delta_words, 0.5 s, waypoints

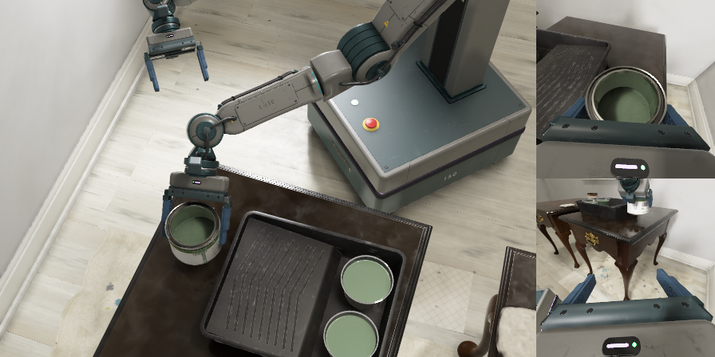R -261 1287 1074, 26 35 -90, -95 -9 -31, 110. L -198 1237 636, -13 57 -81, -99 1 16, 105. Camera 1891, -3 85 52, 100 4 0

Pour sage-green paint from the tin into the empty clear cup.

R right 0 tipaway 0 L down 37 tipaway 0 close 15
